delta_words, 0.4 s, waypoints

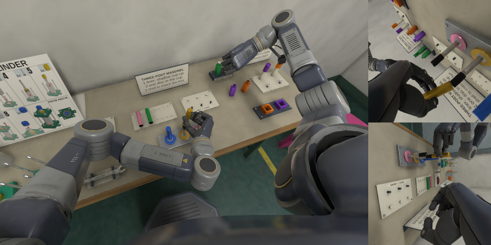R 172 459 537, -49 78 39, -61 0 -79, 6, tips 17 32 106, 18 62 108, 6 43 74, -10 40 66, -21 39 60. L 17 487 313, -59 19 78, -80 -28 -53, 14, tips 15 -32 124, 23 -61 126, 6 -61 125, -10 -42 56, -22 -42 51. Base. Head -14 59. Camera 635, 0 86 51, 100 0 0

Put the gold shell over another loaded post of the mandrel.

R right 0 close 1t500500501i500499500m500500500r500500500l500500500 L left 7 down 3 near 6 tipaway 5 tipright 8 close 13t503480492i499512496m499509496r499500501l500500500 B500500500 E501500
